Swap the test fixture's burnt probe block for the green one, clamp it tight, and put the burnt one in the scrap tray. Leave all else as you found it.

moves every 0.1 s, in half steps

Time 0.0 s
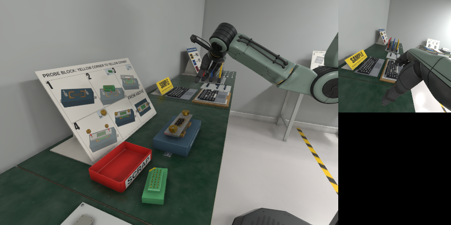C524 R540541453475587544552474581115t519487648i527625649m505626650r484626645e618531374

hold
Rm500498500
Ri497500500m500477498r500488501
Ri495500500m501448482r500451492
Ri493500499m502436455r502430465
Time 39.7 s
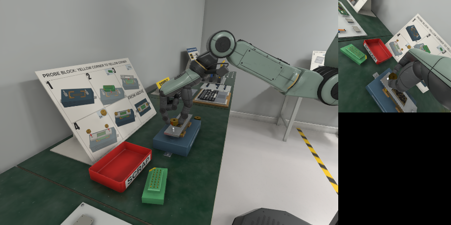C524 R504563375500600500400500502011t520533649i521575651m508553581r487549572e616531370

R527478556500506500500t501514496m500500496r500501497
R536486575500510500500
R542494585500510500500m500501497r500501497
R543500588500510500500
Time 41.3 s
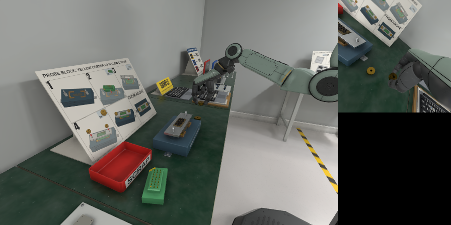C524 R541574448500600499405500532012t519533649i521574650m509554576r487551567e625532378

R526550554502510501500
R517548534502508501500
R508538517502504499500
R501528504502502499500
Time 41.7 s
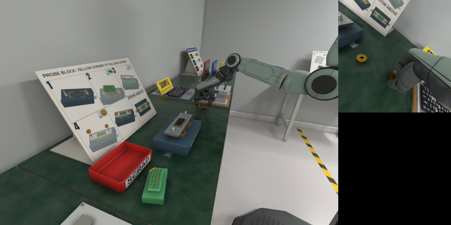C524 R545585456500600499407500537012t519533649i521574650m509554576r487551567e624531380

R500514500
R501506498
hold
hold
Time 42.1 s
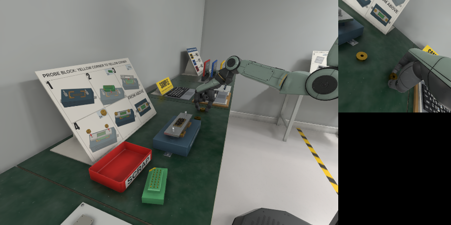C524 R545586456500600500407500537012t519533648i521575650m509554576r487551567e624532379

R500500500t501507498i501493498
Rt500499500i500499500
R500498500i500501500
R500494500
R500480500t500499500i500501500
R500464500
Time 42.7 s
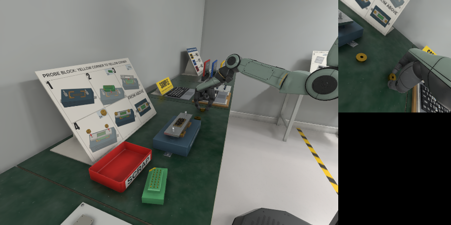C524 R545583456500600500407500537015t519531649i521577650m509554576r487551567e624532379

R499456498t500495500i499505500m500500501r500500501
R496456493t500493500i499509500m500499506r500498506
R486460475t500490500i499512499m500499505r500497508
R477466458t500490500i499512500m499499509r500497508
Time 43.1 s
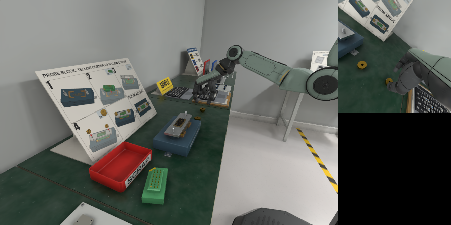C524 R543574452500600500407500537028t519523649i520587650m508553581r487549574e624532379

R468472438t501489500i500511500m499500507r500499506
R461474422t500490500i500510500m500500506r500500504
R457476414t500494500m500500503r500500503
R453478411t500498500m500500502r500500502
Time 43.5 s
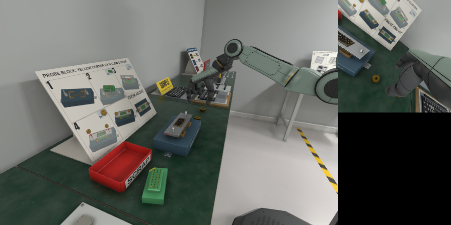C524 R534568435500600501407500537044t519512649i519599650m508552589r487548579e626532374

R453482411
R453484411
R453488411
R454490409
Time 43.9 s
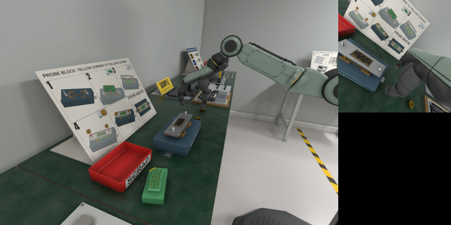C524 R523565416501600501407500538044t520512649i519599650m508552589r487548580e627532371

R454492409
R455496412
R459502419
R463506429
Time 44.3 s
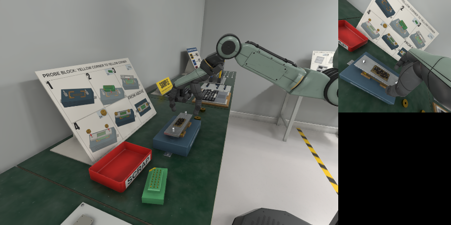C524 R514565397501600501407500537044t520512649i519599650m508552589r487548580e624532370

R472512448
R482518468
R492514485
hold
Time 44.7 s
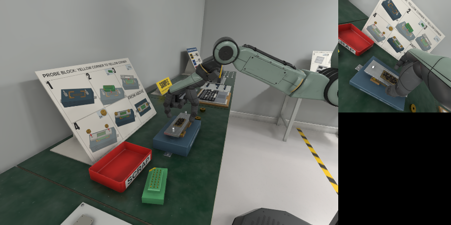C524 R510568391500600500407500537044t520512649i519599650m508552589r487548580e622532370

hold
hold
R501510498t500503500i500498500
R502520499t500506500i500495500
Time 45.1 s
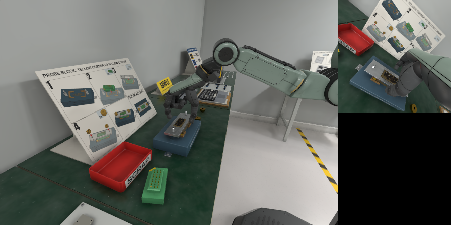C524 R510569390500600500407500537042t520514649i519598650m508552589r487548580e622532370

R502522501i500495500
R500520500499500502500t500505500i500495500
R500518500t500504500i500495500
R500514500t500504500i500495500
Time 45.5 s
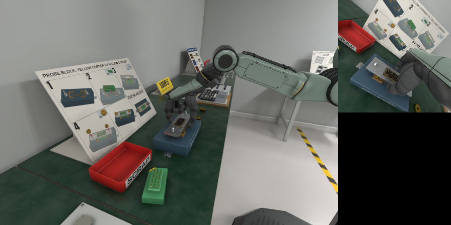C524 R510573391500600500407500537033t519520649i520591650m508552589r487548580e624532370

Rt500504500i500495500
Rt500504500i500499500
Rt501500500i500499500
Rt501507499i501492499m500500499r500500498
Rt501514497i502484497m500500496r500500496
Rt501518496i502480496
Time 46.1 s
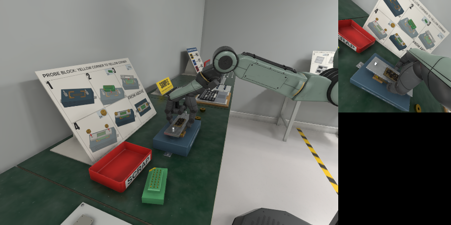C524 R510574391500600500407500537029t520523649i520589650m508552588r487548578e624532370

R500494500m500500496r500500496
R500480500t501519496i503480496m500500496r500500497
R500464500t501519497m500500496r500500497
R500448500m500500496r500501497
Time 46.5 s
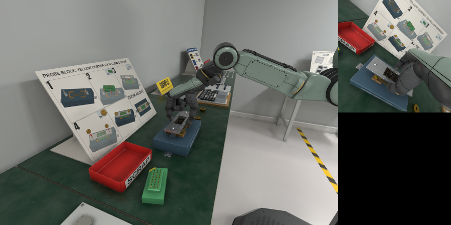C524 R510570391499600500407499537028t520523648i520588650m508552582r487548573e623532370

R500436500
R503442503i502481496m500500496r500501497
R505456510
R515470527m500501497r500501497
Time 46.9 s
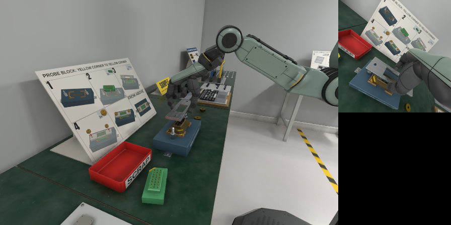C524 R511558391499600500407499537028t520523649i520588650m508552578r487549570e620532370

R526484547
R538498568
R545506580m500501499r500502499
R549514588
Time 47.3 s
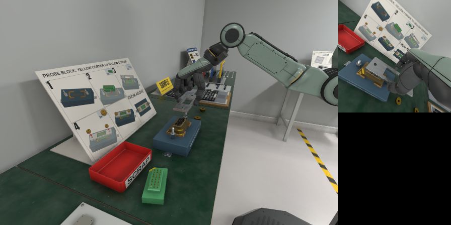C524 R519557405499600499407500537029t519523649i520588650m508554576r487551568e624532371

R549520589
R549526589
R549530588
R548538585
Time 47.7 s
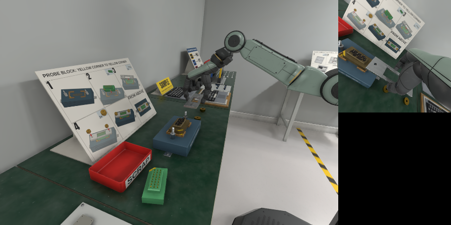C524 R530563425499600499407500537029t520523649i520588650m508554576r487552567e627532372

R545542580
R538546568
R530548555
R519544535
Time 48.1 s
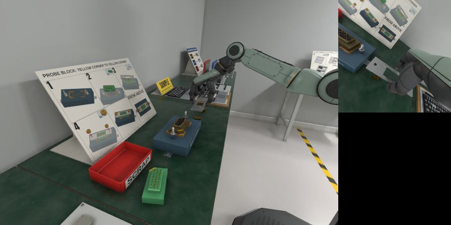C524 R538573440499600499407500537029t519523649i520588650m508554576r487552567e627532373

R510536515
R503522503502500499500
hold
hold
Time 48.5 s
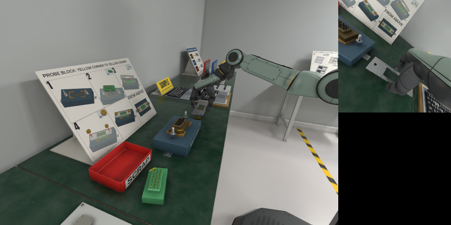C524 R540578442500600500407500537029t519523649i520588650m508554576r487552567e628532373

R500498500
R500500500
R500508500
R500518500
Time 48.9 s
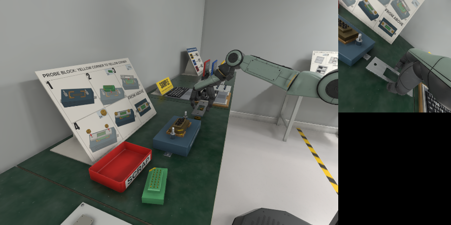C524 R540580442500600500407500537029t519523649i520588650m508554576r487552567e628532373

R500520500498502499500
R500518500
R499514502
R500512500
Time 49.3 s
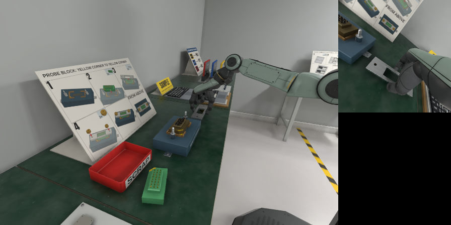C524 R540584442500600499407501538029t519523649i520588650m508554576r487552567e628532373

hold
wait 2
Rt501510499i501490499
R500498500t499500500i500499500
R500496500t500499500i500501500
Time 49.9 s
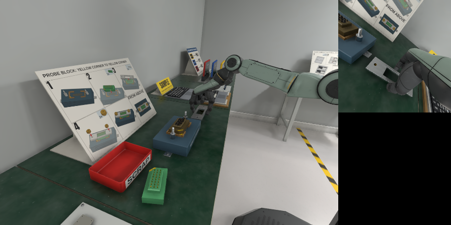C524 R540584442500600499407500538031t519521649i520589650m508554576r487552567e628532373

R500494500
R500478500t501500500i500501500
R497460495t500499500
R489446480t500495500i500505500m500500501r500499501
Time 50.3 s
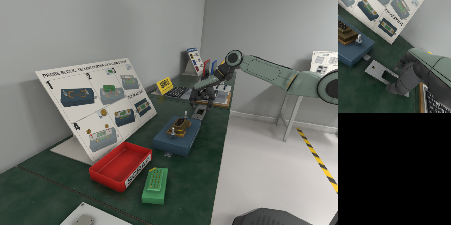C524 R539578441500600499407500538033t519520649i519590650m508554576r487552567e628532373

R480442463t500492500i500508500m500499506r500498506
R469446443t500491500i500510500m500498509r500497508
R461454428t500494500m500498509r500497508
R457466420m500500507r500499506
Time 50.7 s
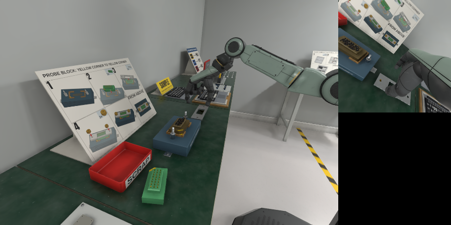C524 R532566428500600500408500538046t519511649i519601650m508552585r487548576e628532372

R453474419m500500505r500500504
R452480417
R452486415
R453494413r500500501
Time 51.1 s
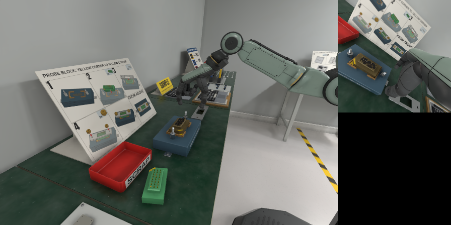C524 R521563409500600500408500538047t519511649i519601650m508552589r487549579e626532371

R454498416
R456506422
R461512434499498502500
R472518452
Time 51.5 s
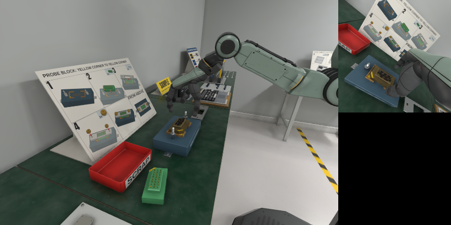C524 R512564394500600500407500537047t519511649i519601650m508552589r487549580e622532370

R484522468
R494516486
hold
R500500500500500500500
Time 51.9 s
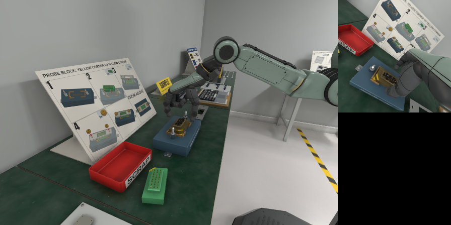C524 R510567391500600500407500537047t519511649i519601650m508552589r487549580e622532370

hold
hold
R500510500t500502500i500498500
R500520500t500505500i500495500
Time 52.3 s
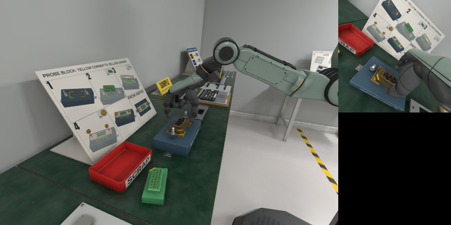C524 R510569390500600500407500537045t519511649i519600650m508552589r487549580e622532370

R500524500t500505500
R499524502t500505500i500495500
R502522501t500504500i500495500
R500520500t500504500i500495500
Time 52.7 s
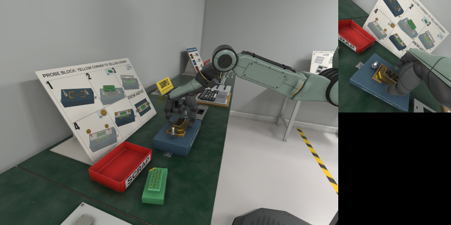C524 R510574391500600500407500537036t519517649i520593650m508552589r487549580e623532370

R500516500t500504500i500495500
R500510500t500504500i500495500
R500504500t500504500i500495500
Rt500504500i500495500
